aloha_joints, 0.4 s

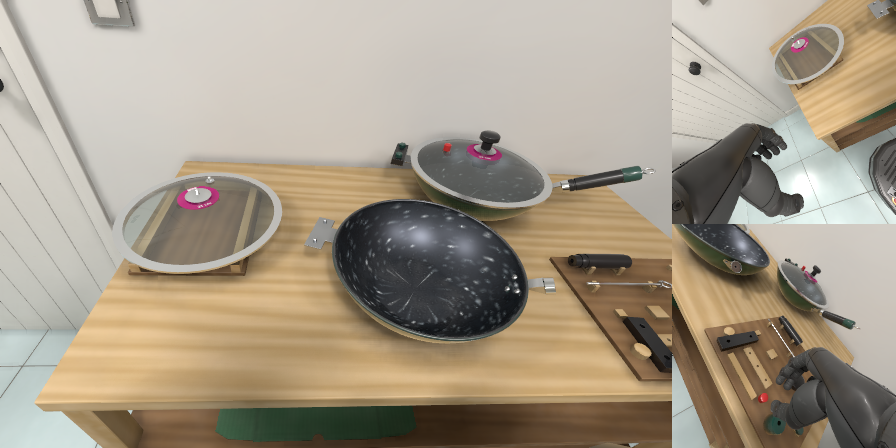R joints -52 54 110 62 86 -106 -64, 34 -754 85, 1 1 -100, 100 1 1, 22, tips 15 29 125, 23 65 126, 6 65 125, -10 40 66, -21 39 59. L joints 96 55 -52 113 90 -107 36, 420 238 203, -25 9 -97, -91 33 26, 67, tips 15 -6 124, 21 -88 126, 4 -87 125, -12 -88 122, -27 -87 110. Torso joints 205. Base. Head -30 33. Camera 133 -46 461, 65 -42 -64, -50 -87 6
[1.672, 0.961, -0.905, 1.978, 1.576, -1.862, 0.630, 0.69, 0.015, -0.006, 0.124, 0.021, -0.088, 0.126, 0.004, -0.087, 0.125, -0.012, -0.088, 0.122, -0.027, -0.087, 0.110, -0.901, 0.938, 1.924, 1.077, 1.508, -1.844, -1.122, 0.23, 0.015, 0.029, 0.125, 0.023, 0.065, 0.126, 0.006, 0.065, 0.125, -0.010, 0.040, 0.066, -0.021, 0.039, 0.059, 0.205, 0.000, 0.000, 0.000, -0.524, 0.577]

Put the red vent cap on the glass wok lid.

[1.672, 0.962, -0.905, 1.978, 1.576, -1.862, 0.629, 0.69, 0.015, -0.006, 0.124, 0.021, -0.088, 0.125, 0.004, -0.088, 0.125, -0.012, -0.087, 0.122, -0.028, -0.090, 0.108, -0.884, 0.954, 1.870, 1.010, 1.522, -1.861, -1.275, 0.23, 0.015, 0.028, 0.125, 0.023, 0.065, 0.126, 0.006, 0.065, 0.125, -0.010, 0.041, 0.066, -0.021, 0.039, 0.059, 0.205, 0.000, 0.000, 0.000, -0.523, 0.578]
